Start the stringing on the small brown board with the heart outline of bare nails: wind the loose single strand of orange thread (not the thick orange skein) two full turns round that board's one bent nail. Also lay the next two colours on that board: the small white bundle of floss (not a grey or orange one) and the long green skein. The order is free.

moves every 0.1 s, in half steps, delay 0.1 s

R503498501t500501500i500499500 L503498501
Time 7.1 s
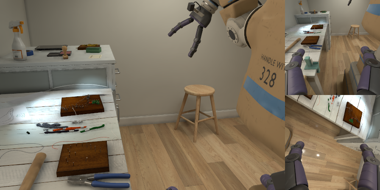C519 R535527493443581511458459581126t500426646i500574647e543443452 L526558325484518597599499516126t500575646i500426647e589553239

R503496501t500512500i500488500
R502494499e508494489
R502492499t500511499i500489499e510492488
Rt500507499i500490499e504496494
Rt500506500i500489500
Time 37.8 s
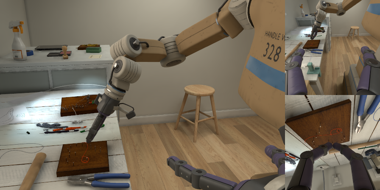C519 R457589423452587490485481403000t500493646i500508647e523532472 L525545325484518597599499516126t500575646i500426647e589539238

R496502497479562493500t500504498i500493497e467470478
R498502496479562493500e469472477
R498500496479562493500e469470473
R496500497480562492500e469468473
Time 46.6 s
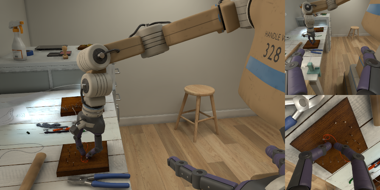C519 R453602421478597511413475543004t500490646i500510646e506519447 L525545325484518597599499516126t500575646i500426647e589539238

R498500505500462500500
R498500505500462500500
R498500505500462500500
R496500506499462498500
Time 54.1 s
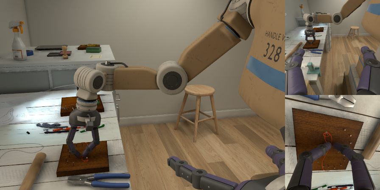C519 R450602421483598495406482471004t500489646i500510647e520545436 L526545325484518597599499516126t500575646i500426647e589539238

R499504503499498489500t500497501
R496506502500498478500
R494506501501498475500
R496506502499500476500
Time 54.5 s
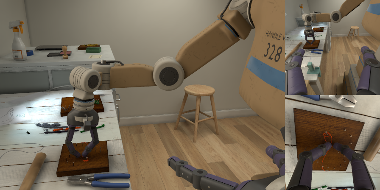C519 R449602421491599495405490470004t500489646i500510647e516540436 L526545325484518597599499516126t500575646i500426647e589539238

R498506501500500478500
R496504500504500480500e463424471
R501504502506498486500t500499501
Ri500502501
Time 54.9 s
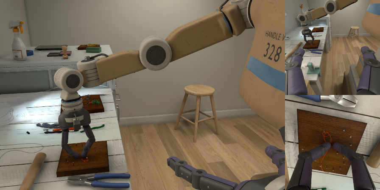C519 R448602421508600496405507470004t500487647i500508646e506524433 L525545325484518597599499516126t500575646i500426647e589539238

R506502504502500499500
Rt500501500i500503502
hold
hold
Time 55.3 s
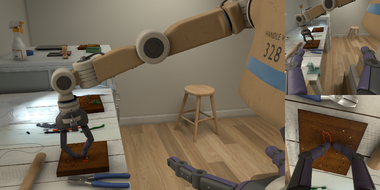C519 R448602421511599497405510469004t500488647i500508646e505521430 L525545325484518597599499516126t500575646i500426647e589539238

R508502503503486501500t500502499i500504502e505512497
R510502502505472502500e511526495
R509502500508464503500t500502499i500505502e513528496
R511502499508464503500e510522497
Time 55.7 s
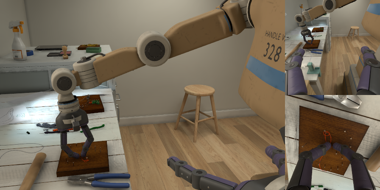C519 R448602421510599501409510460002t500489646i500508646e506523430 L525545325484518597599499516126t500575646i500426647e589539238

R510502497508464503500i500506503
R510502497507466501500
R510500497509466500500i500507503
R510502497511464499500
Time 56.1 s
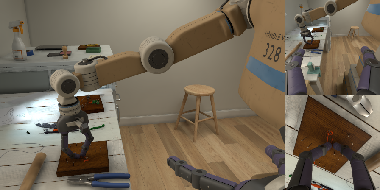C519 R448602421507599509422511439002t500490646i500508646e508527429 L525545325484518597599499516126t500575646i500426647e589539238

R508502498510464497500i500507503
R508502498507464496500
R508502498506464495500i500508503
R506502499506466495500
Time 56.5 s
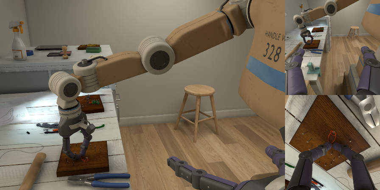C519 R449602420504598517440516422002t500490646i500508646e508526428 L525545325484518597599499516126t500575646i500426647e589539238

R506502499507466496500
R508502498507464496500i500509504
R508500498507464496500
R508500498507464496500i500510504
